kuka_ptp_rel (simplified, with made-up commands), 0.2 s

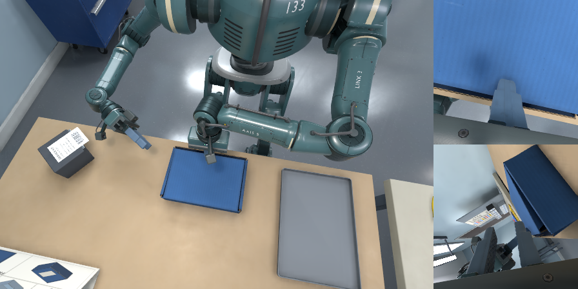R joints -27 40 20 109 122 -62 22, 364 -287 142, 51 84 -19, -33 -1 -94, 26. L joints 77 0 -97 98 66 -87 102, 355 -88 106, 17 1 -99, 3 -100 0, 0. Torso joints 417. Base. Camera 599 -21 757, -41 -7 -91, -18 98 1

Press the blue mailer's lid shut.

R: PTP_REL {A1 -0.89, A2 0.74, A3 2.82, A4 -1.16, A5 1.71, A6 -2.37, A7 -0.29}
L: PTP_REL {A1 -0.91, A2 -0.05, A3 -0.79, A4 -0.46, A5 -0.99, A6 0.72, A7 0.01}
